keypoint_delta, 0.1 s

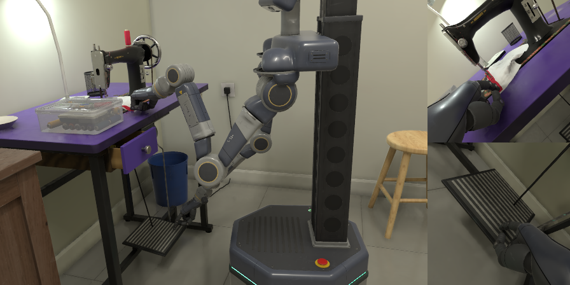R -155 926 1560, 4 100 0, -100 4 2, 0, tips 33 78 95, 31 119 117, 5 40 64, -10 38 58, -22 38 54. L -257 320 1264, -32 93 19, 79 37 -48, 0, tips 33 -78 95, 29 -110 122, 5 -40 64, -10 -37 59, -22 -37 54. Base. Camera 1067, -2 32 95, 100 5 0

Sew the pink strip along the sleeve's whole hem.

R501515502517497500517499500t500500500i496480508m500500500r500500500l500500500 L494500502502501500502501500t500500500i499502501m500500500r500500500l500500500 B500500500
